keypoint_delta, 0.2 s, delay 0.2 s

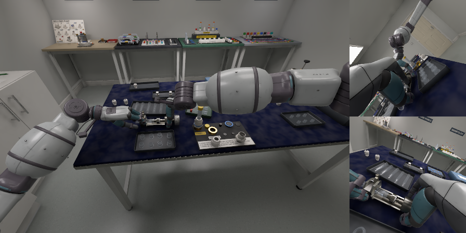R -34 474 535, -21 98 -1, -6 0 100, 37, tips 21 19 153, 21 97 155, 9 54 93. L -175 457 481, 54 79 29, -83 56 1, 17, tips 21 -32 153, 23 -85 155, 9 -55 93. Base. Head -1 40. Camera 505, 0 65 76, 100 0 0

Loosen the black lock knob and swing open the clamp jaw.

R500500500500500511501500490t500508500i500495500m500500500 L502505505t500501500i500500500m500500500 B500500500 E499500
